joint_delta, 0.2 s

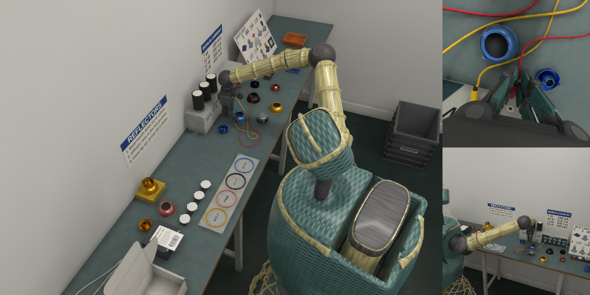R joints 132 49 29 93 -62 -64 11, 771 -459 62, 0 0 -100, -21 98 0, 11. Torso joints 525. Base. Camera -127 686 1322, 44 -53 -72, -79 -61 -5

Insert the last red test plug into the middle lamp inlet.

R497493501498500505505489 B500500500
